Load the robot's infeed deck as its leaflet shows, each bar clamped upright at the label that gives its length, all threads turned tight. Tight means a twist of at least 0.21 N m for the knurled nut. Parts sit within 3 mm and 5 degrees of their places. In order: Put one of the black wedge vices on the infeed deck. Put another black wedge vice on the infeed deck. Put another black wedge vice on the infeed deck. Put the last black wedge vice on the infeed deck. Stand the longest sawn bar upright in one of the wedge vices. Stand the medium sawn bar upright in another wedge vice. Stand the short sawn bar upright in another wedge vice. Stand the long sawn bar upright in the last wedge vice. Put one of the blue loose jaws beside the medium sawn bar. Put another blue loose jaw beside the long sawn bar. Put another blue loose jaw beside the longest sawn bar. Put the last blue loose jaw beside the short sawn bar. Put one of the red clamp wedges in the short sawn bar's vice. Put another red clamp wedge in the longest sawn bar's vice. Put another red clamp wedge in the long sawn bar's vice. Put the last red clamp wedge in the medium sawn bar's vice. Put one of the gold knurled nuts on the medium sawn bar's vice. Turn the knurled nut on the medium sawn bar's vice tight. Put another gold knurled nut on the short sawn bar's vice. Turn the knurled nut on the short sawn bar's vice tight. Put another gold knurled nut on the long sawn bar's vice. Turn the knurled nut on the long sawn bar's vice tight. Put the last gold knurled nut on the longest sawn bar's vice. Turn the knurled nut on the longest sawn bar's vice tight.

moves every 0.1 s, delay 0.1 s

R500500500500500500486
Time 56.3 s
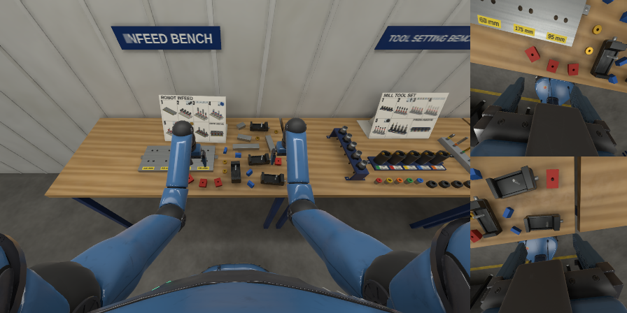C553 R556671374500600500600500503094e553636298 L448671370500600500600500503094e446637294

R502500499 L496500499501499500500
R504500498500499500500 L489500499503498500500
R513502495500495500500 L477501498506495500500
R525505492500491500500 L464503496509492500500
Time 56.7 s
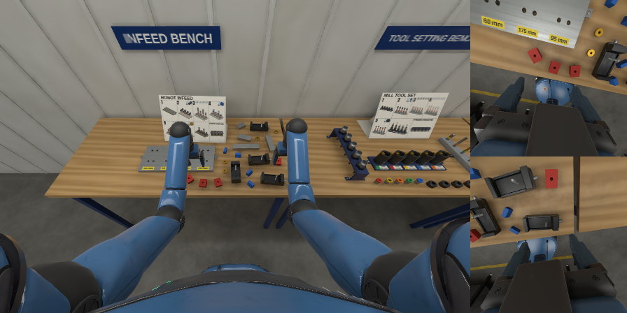C553 R557671374500600500600500505080e554637298 L445671370500600503600500505094e445638293

R538507486500486500500 L454502494512489501500
R547509479500480500500 L447500491514487502500
R550512470500475500500 L445498487515487503500
R549513463500472500500 L445495484515487503500
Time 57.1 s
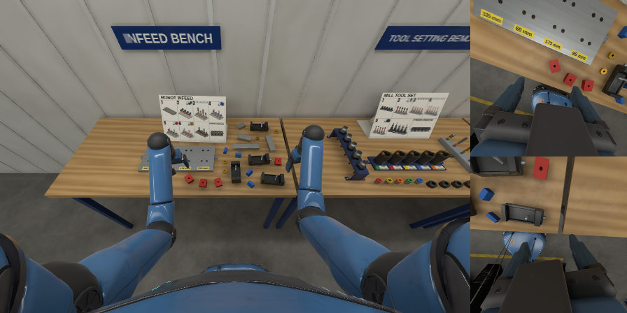C553 R575675367500600500595500530080e560639293 L424672367496598522597499523094e439643282

R545513458500470499500 L447492480515487504500
R541512454500468499500 L448490476515487505500
R538512452500467500500 L450487472514487506500
R536513451500468500500 L452484469514486506500
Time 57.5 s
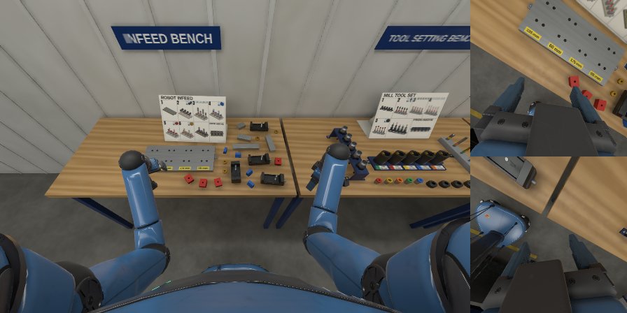C553 R594681348500600500572500570080e564645279 L400668357484590541591497541094e435649267

R536513451500469499500 L456481467514486507500
R538513451500470499500 L458479464513487508500
R539513453499472499500 L462476461513487508500
R540514456499475499500 L466474458512487509500
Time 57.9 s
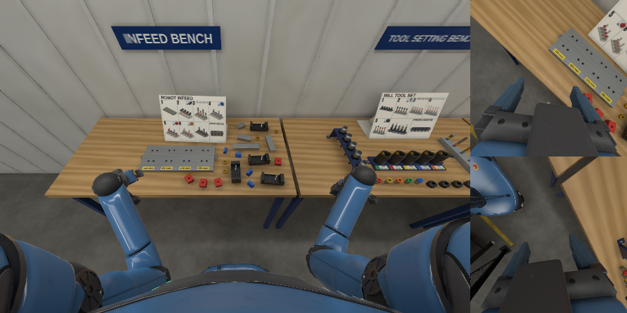C553 R611687327499600501533500594080e565649266 L381659342466577554582496558094e438652253

R537515463500481499500 L470474460511487509500
R530516472500488499500 L476475464509489508500
R520513483499494499500 L483481472507492506500
R510508492 L489488482504494505500
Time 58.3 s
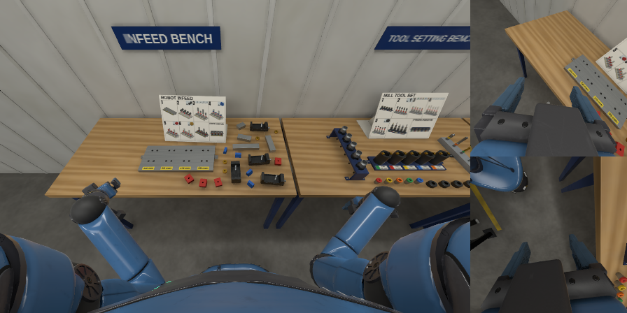C553 R625693312500600501508499600080e566650260 L369648325448563557571495570094e445652242

R504503497 L494494491502496503500
R501501499 L497498497
hold
hold
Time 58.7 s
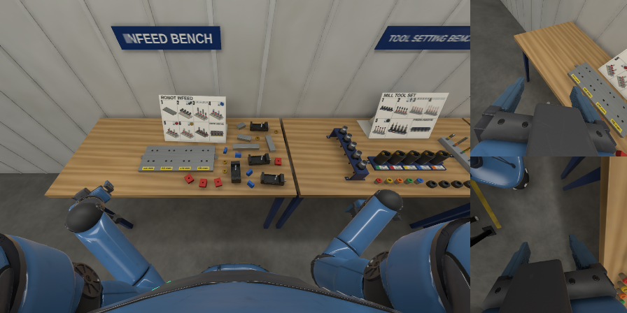C553 R627695310500600500508500600080e567650260 L367646321443560557568495573094e448652239

hold
R500497500 L500497500
R500491500e500491500 L500490500e500491500
R500484500e500483500 L500484500e501483499
R500484500e500481500 L500484500e501481499
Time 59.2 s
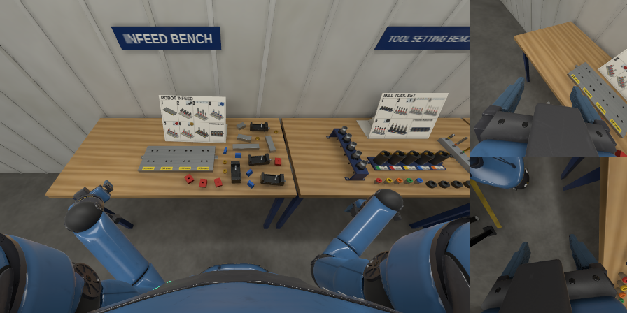C553 R627694310500600500508500600080e567650260 L367645321443560557568495573094e448652239

R500489500e500488500 L500490499e501488499
hold
R500499500
hold
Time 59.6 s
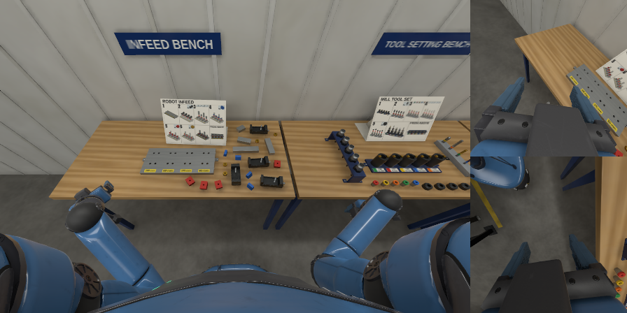C553 R627695311500600500508500600080e567650260 L367646321443560557568495573094e448652239

hold
hold
L500499500 B501501500
B504504500
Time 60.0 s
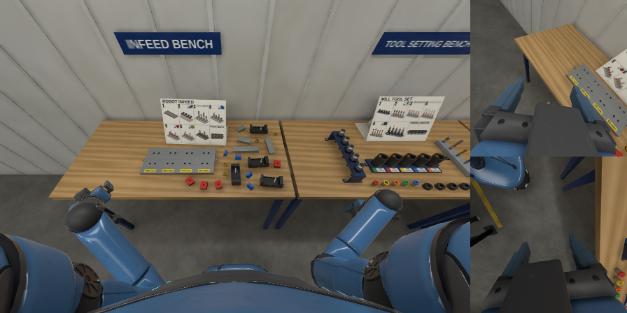C553 R627695310500600500508500600080e567650260 L367646321443560557568495573094e448652239

B509510500
B514516499
B519522499
B523526499
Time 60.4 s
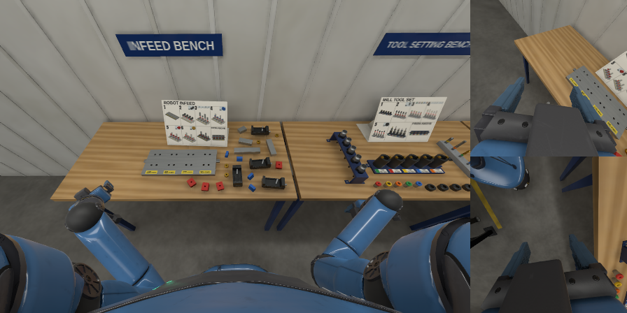C552 R626695311500600500508500600080e565650261 L366645322443559557568495573094e447652240

B528531499
B531535499
B534539499
B536541498
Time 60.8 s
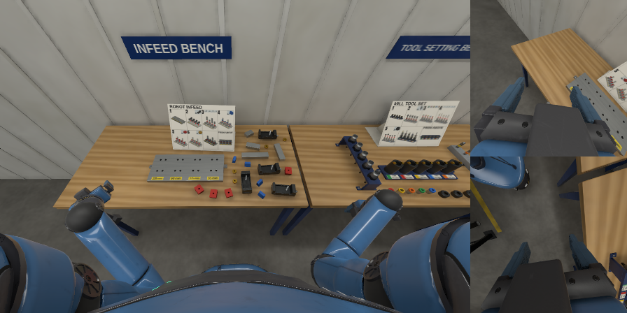C553 R627695311500600500508500600080e567650260 L367646321443560557568495573094e448652239

B539543498
B540545498
B540546499
B540545499
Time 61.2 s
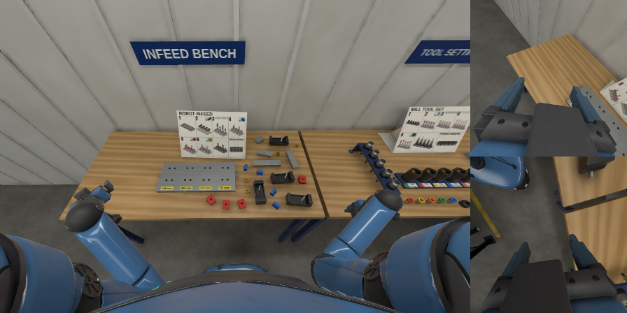C553 R627695311500600500508500600080e566650260 L367646321443560557568495573094e448652240

B540544498
B538542498
B535540499
B532537499
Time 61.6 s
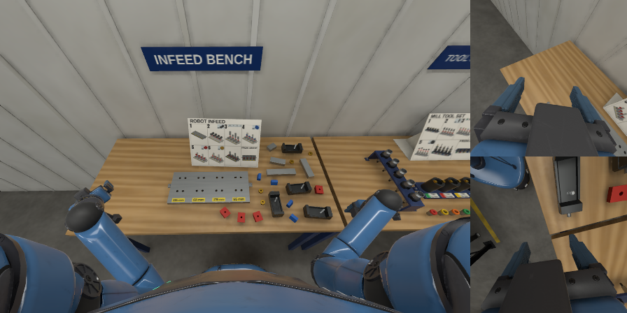C553 R627695310500600500508500600080e567650259 L367646321444560557568495573094e449652239

B529533499
B526529499
B521524499
B516518499
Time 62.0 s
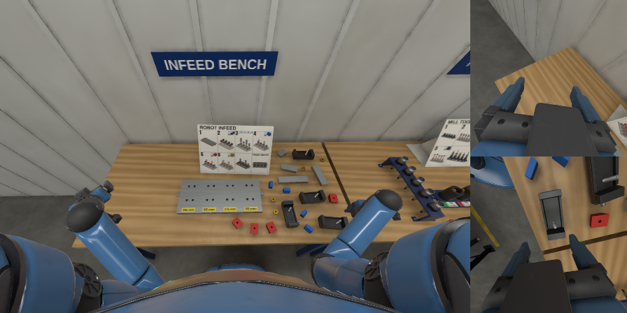C553 R627694310501600500508500600080e567650259 L367646321444560557568495573094e449652239

B511513499
B506507500
hold
hold
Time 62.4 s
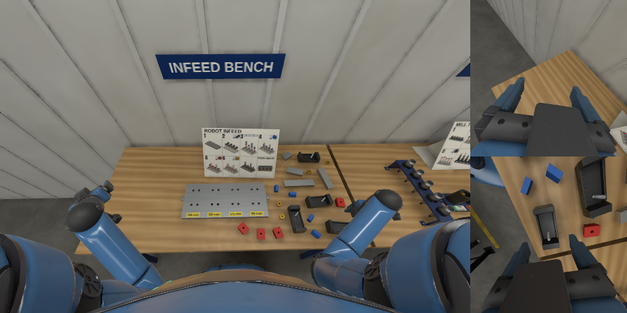C553 R627695310501600500508500600080e567650259 L367646321444560557568495573094e449652238

hold
hold
hold
hold
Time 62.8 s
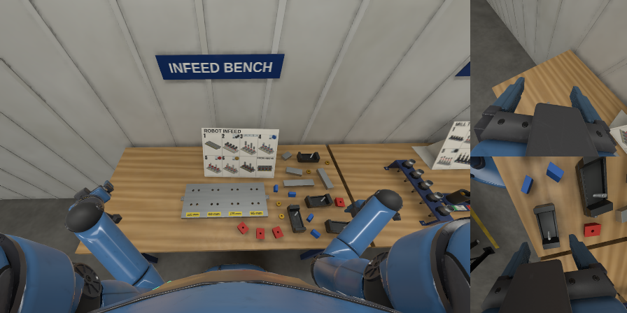C553 R627695311500600500508500600080e566650260 L367645321443560557568495573094e448652240

hold
hold
hold
R501502499
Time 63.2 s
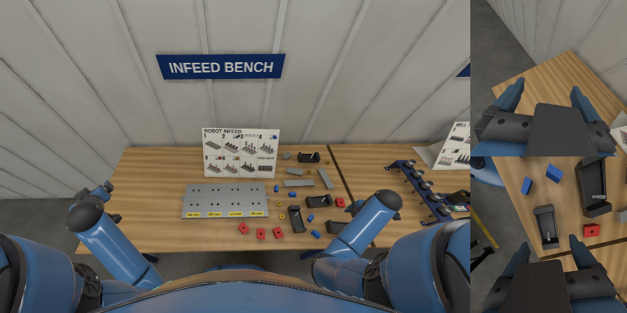C553 R627695310500600500508500600080e567650259 L367646321443560557568495573094e448652239

R501506499
R501513499
R501517499500501500500
R501514499
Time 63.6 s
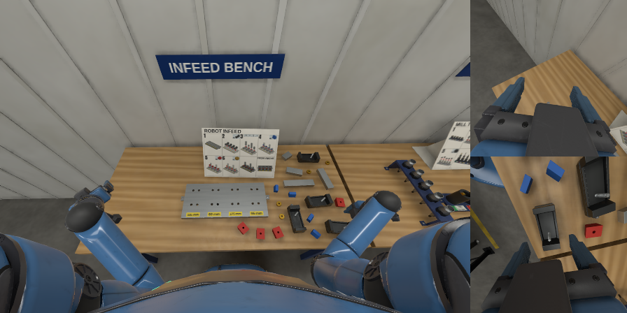C553 R627698310500600500508500600080e567650259 L367646321443560557568495573094e448652239

R500508499
hold
R500501500
hold
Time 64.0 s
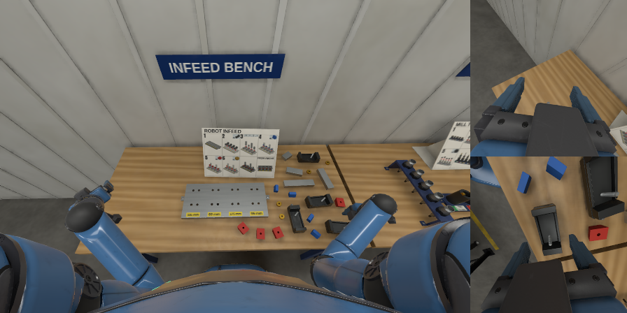C553 R627702310500600500509500600080e566650259 L367646321443560557568495573094e448652239

hold
hold
R500503500
R500509500
R501517500
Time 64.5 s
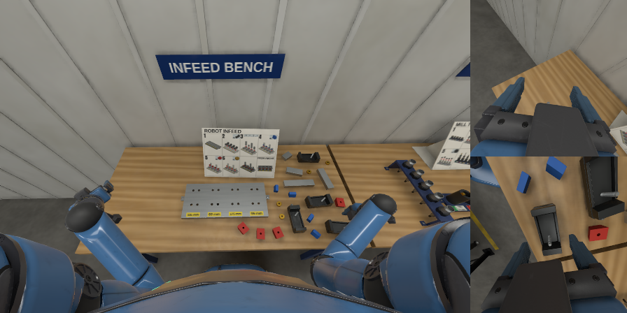C553 R628703310500600500509500600080e566650259 L367646321443560557568495573094e448652239

R501523500
R501526500
R500527500
R500523500
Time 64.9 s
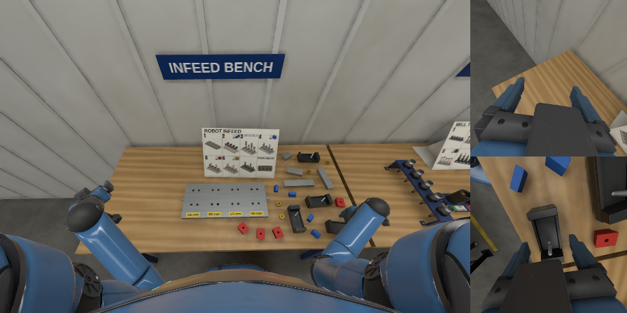C553 R628712310500600500509500600080e566650259 L367646321443560557568495573094e448652239

R500518500
R500512499
R500507499
hold
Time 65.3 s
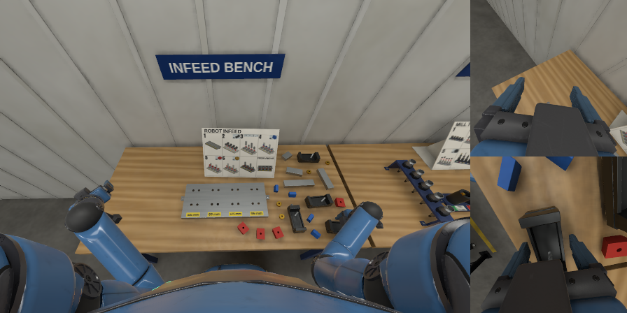C553 R628721310500600500509500600080e567650260 L367646321443560557568495573094e448652239

hold
R499499500500500500460
R499500500500500500460
R500500500500500500460
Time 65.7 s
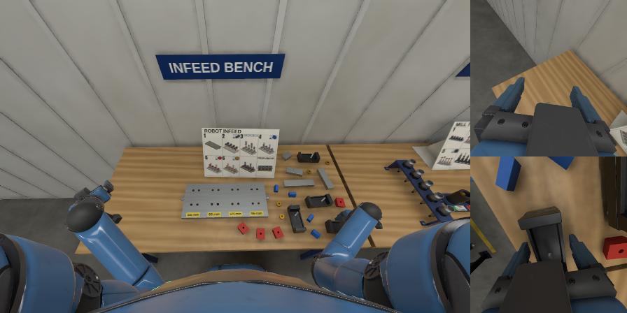C553 R628721310500600500509500600080e567650260 L367646321443560557568495573094e448652239

hold
R500499500500500500460
R500500500500500500460
R500500500500500500490
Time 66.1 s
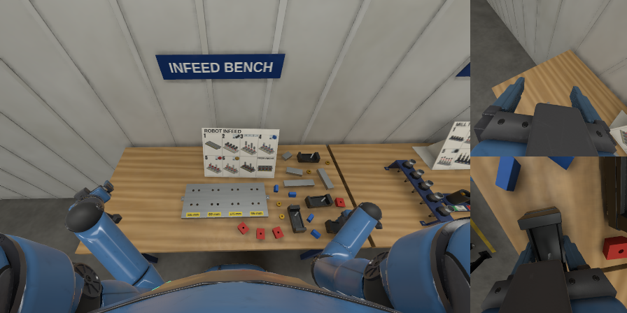C553 R628721310500600500508500600056e567650260 L367646321443560557568495573094e448652239

R500500500500500500490
R500500500500500500490
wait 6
R500498500
R500497500
R500493500
R500488500
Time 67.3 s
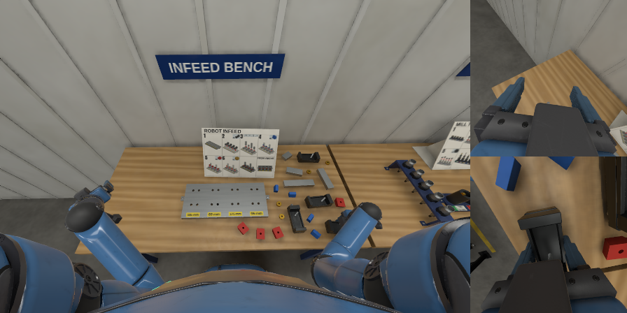C553 R627721310500600500508500600056e566650259 L367646321443560557568495573094e448652239

R499480501
R497473502
R491465502501502500500
R484463504500505500500
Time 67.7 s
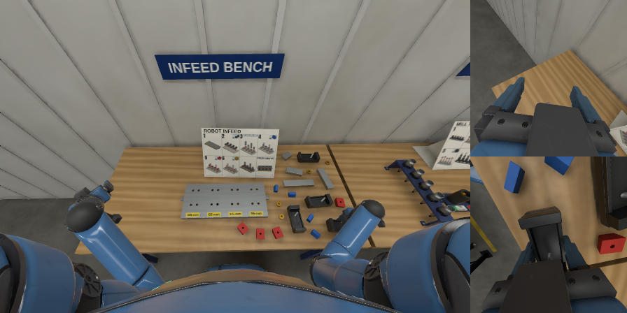C553 R626714310500600500509500600056e565650258 L367645321443560557568495573094e447652239

R474465508500507499500
R465467511500509500500
R459469513500512500500
R455471514500514500500
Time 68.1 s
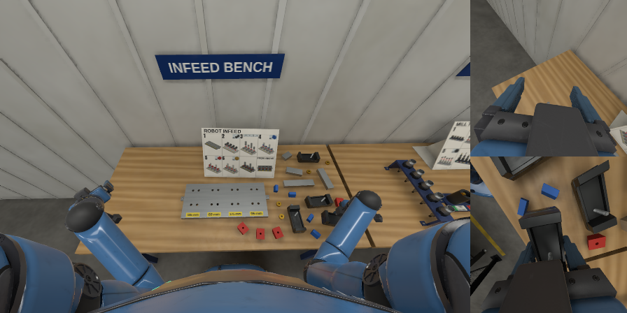C553 R614701314500600500521500598056e560651256 L367646321443560557568495573094e448652239

R451475514500515500500
R449479515501516500500
R448485516501517500500
R448489516500518501500
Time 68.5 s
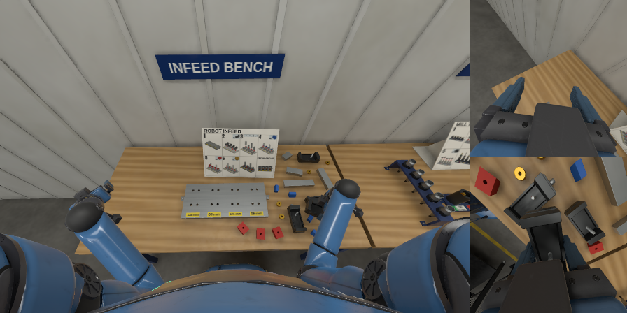C553 R593693320501600500544500590056e555652253 L367646321443560557568495573094e448652239

R447493516500518501500
R446495516500518500500
R446497516501519500500
R447499516501519500500
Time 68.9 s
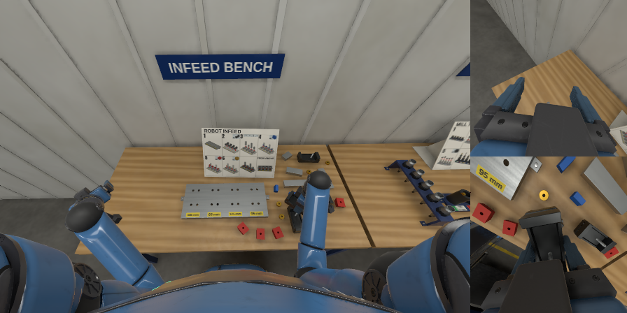C553 R570692327501600499567500574056e553652252 L367646321443560557568495573094e448652239

R447500516501519500500
R447501516501519501500
R448502516500518501500
R448503517500518500500
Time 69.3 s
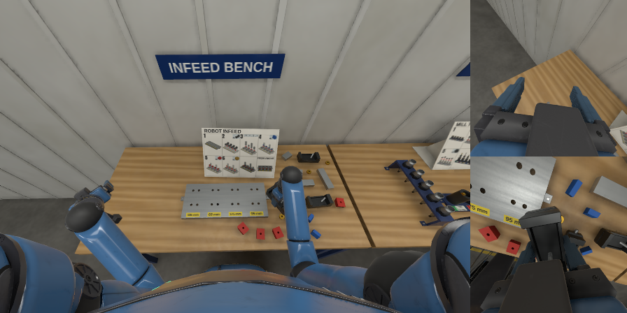C553 R547694335501600500586499551056e551652255 L367646321443560557568495573094e448652239

R447505517501517500500
R448507516501516501500
R448508516501516501500
R449509516501515500500
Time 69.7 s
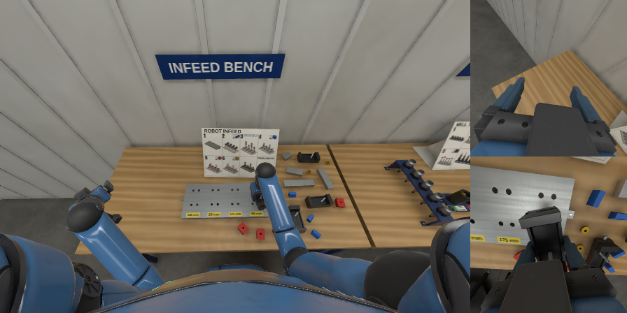C553 R525699342501600499596499527056e547650264 L367646321443560557568495573094e448652239

R452510515501513500500
R456511513501512501500
R463511511501510501500
R471510509501507500500
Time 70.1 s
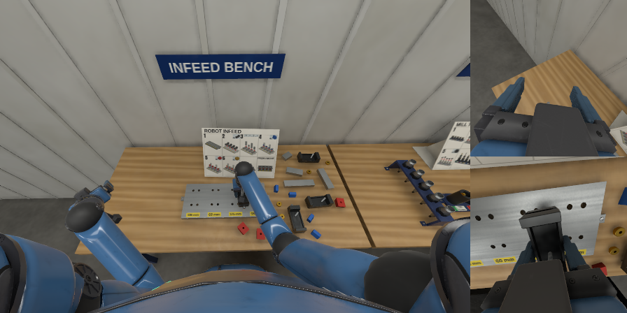C553 R505707348501600500600499508056e539647274 L367646321443560557568495573094e448652239

R481509506501504500500
R490508503
R496504501
R499499500
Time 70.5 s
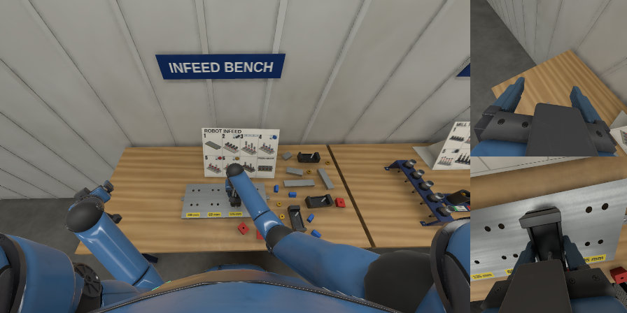C553 R498713350501600500600499503056e535644279 L367646321443560557568495573094e448652239

R500496500
hold
hold
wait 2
R500494499
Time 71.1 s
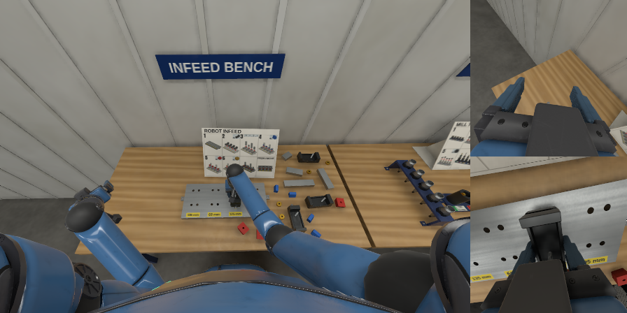C553 R498714350501600500600499503056e534644279 L367646321443560557568495573094e448652239

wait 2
R499494499
hold
R500494499
R500495499
R500497498500501500500
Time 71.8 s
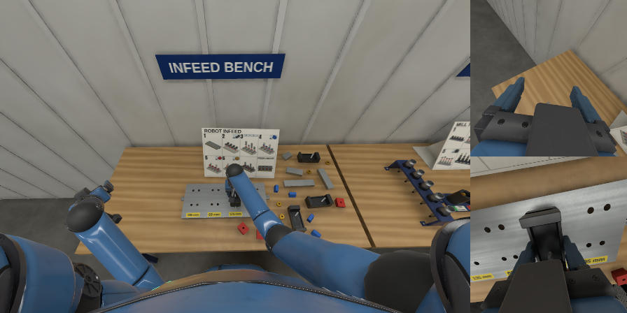C553 R498714350501600500600499503056e534644279 L367646321443560557568495573094e448652239

R499499498
R499500499500500501500
R499500499
R500500499
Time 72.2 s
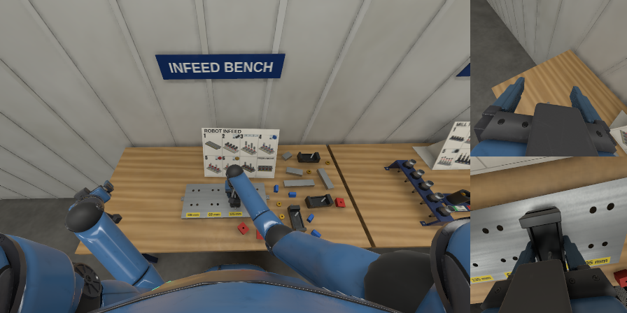C553 R498716350500600500600500502056e534644280 L367646321443560557568495573094e448652239

R500500499
R500500499
R500500499
R500500499
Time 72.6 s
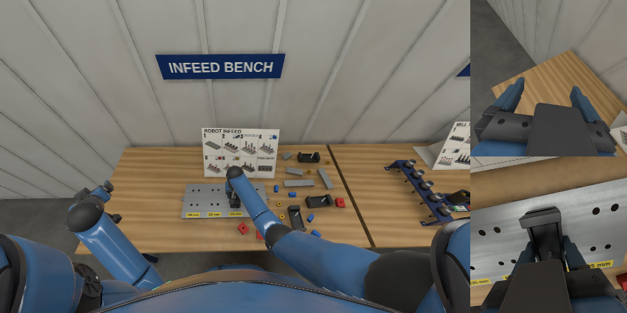C553 R498718350500600500600500502056e534644280 L367646321443560557568495573094e448652239

R500499499
hold
hold
hold
R500495499
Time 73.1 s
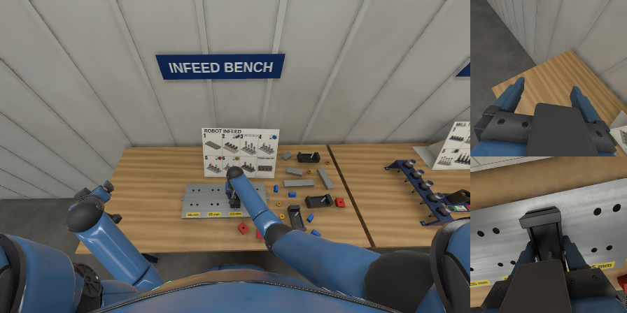C553 R498719350500600500600500502056e534644281 L367646321443560557568495573094e448652239

hold
hold
hold
R500494499
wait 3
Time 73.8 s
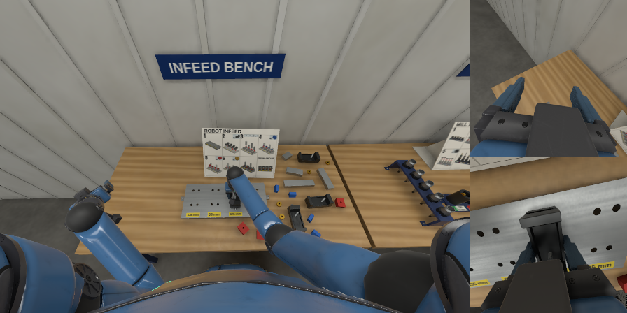C553 R498719350500600500600500502056e534644280 L367646321443560557568495573094e448652239

R500499499500500500511
hold
hold
hold
hold
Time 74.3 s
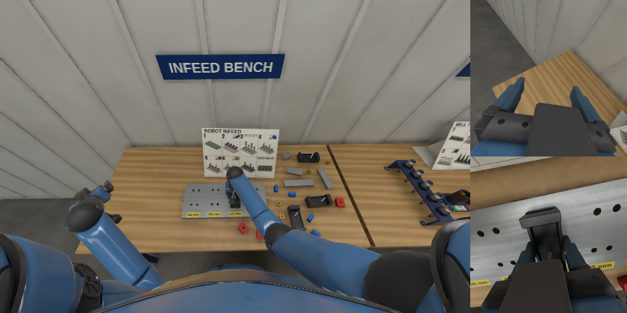C553 R498719351500600500600500502056e534644281 L367646321443560557568495573094e448652239

hold
hold
hold
hold
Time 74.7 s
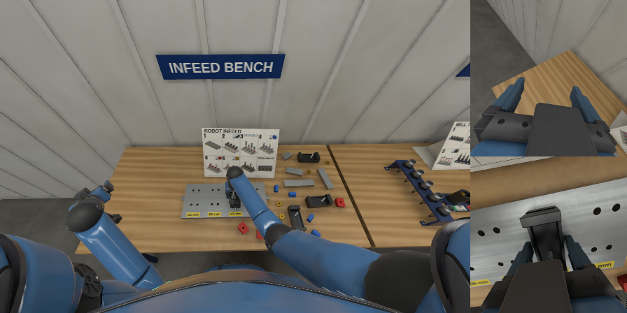C553 R498719350500600500600500502067e534644281 L367646321443560557568495573094e448652239

hold
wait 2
R501501500
hold
R500500500
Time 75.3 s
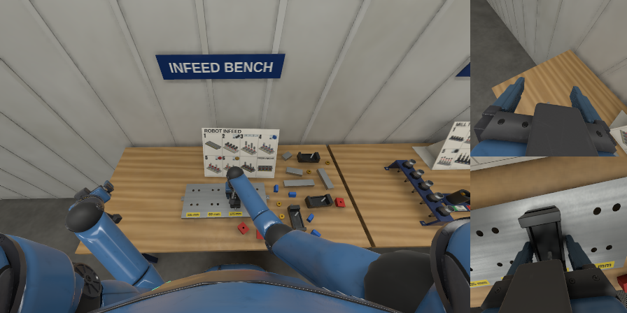C553 R498719350500600500600500502067e534644281 L367646321443560557568495573094e448652239

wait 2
R500498500
R500494500
R500484499
R502473499500501500500
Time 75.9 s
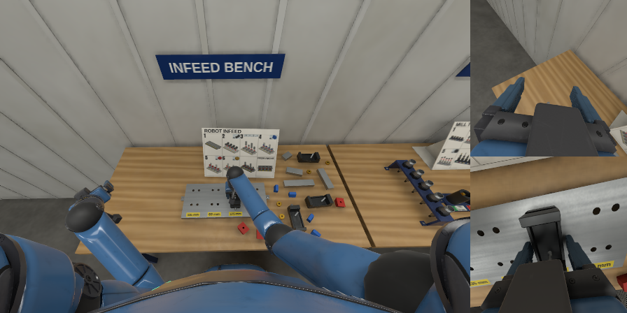C553 R498718350500600500600500502067e534644281 L367646321443560557568495573094e448652239

R506469498500506500500
R511470495500513500500
R517472493500521500500
R523474491500528500505
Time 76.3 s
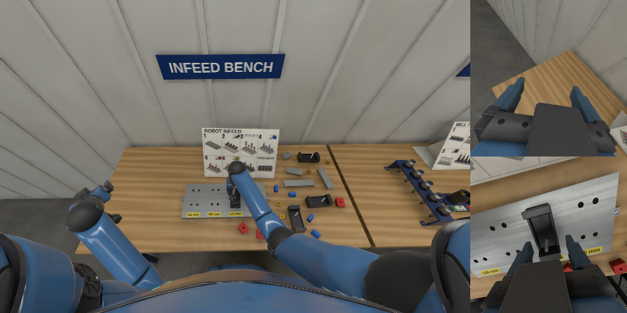C553 R500705349500600501600500492067e536646277 L367646321443560557568495573094e448652239

R529479489499533500500
R532485488499535500500
R532493488500535499500
R532500488500535499500
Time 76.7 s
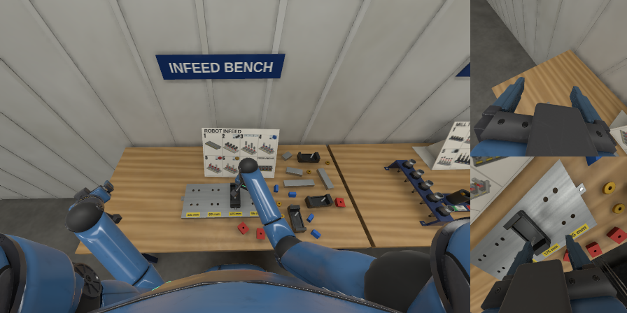C553 R512696345500600500585500448069e542648271 L367646321443560557568495573094e448652239

R531504488500535500500
R530506488500536500500
R529507489500536500500
R529505489500535500500
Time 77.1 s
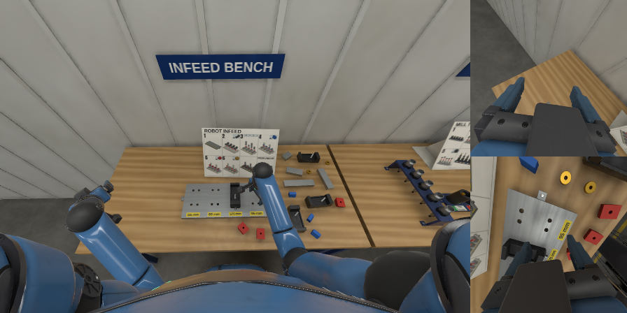C553 R526697340500600501546500411072e547651264 L367646321443560557568495573094e448652239

R528501489500535500500
R528498489500535500500
R528494489500535499500
R528491490500535499500
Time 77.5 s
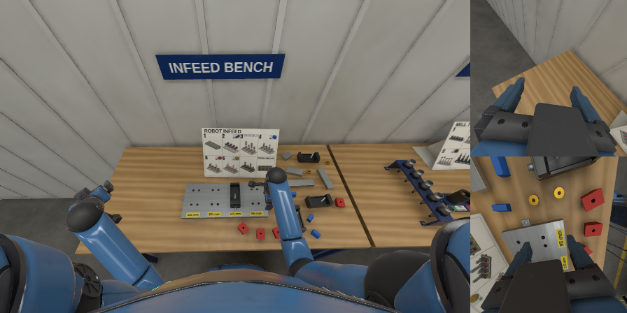C553 R538698335500600500493500400072e550652257 L367646321443560557568495573094e448652239

R527489490500535500500
R528487490500536500500
R529488489500536500500
R530490488501535500500
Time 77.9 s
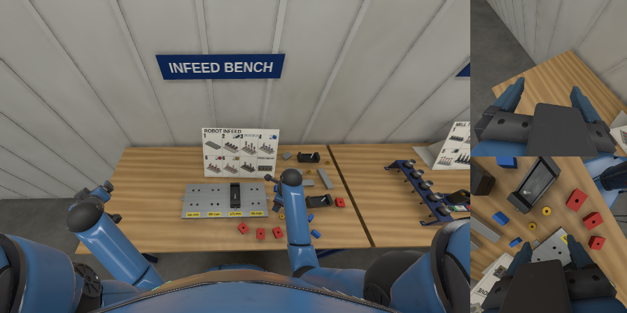C553 R551693331500600501442500418072e552652252 L367646321443560557568495573094e448652239

R532495488500535500500
R534502487499534500500
R532512488499532499500
R528520490499528499500
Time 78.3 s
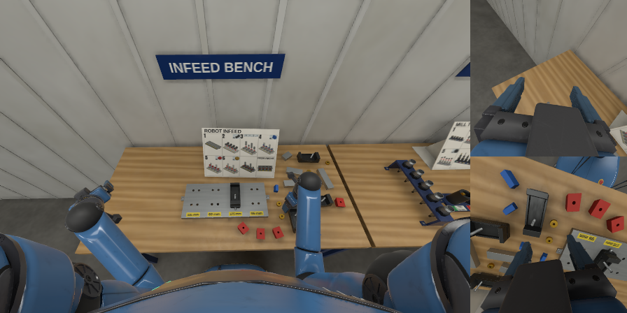C553 R565691325500600501409500460072e552652249 L367646321443560557568495573094e448652239

R520523492500521500500
R512521495500513500500
R505515498500506499500
R501508500
